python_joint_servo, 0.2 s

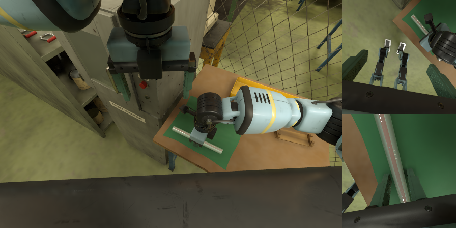R joints 86 34 -91 113 -115 85 21, 393 -122 13, 0 -1 -100, 85 -52 0, 30. L joints 125 17 -79 109 -72 99 -85, 365 17 326, 0 0 -100, 0 -100 0, 110. Torso joints 452. Base. Camera 157 -3 555, 56 -3 -83, -5 -100 0
right.servo_j([1.496, 0.600, -1.581, 1.965, -2.008, 1.481, 0.368])
right.gripper.move(0.030)
left.servo_j([2.190, 0.295, -1.381, 1.907, -1.253, 1.730, -1.478])
left.gripper.move(0.110)
torso.move(0.452)
base.move(0.000, 0.000, 0.000)

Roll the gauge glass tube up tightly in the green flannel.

right.servo_j([1.498, 0.600, -1.580, 1.967, -2.006, 1.483, 0.369])
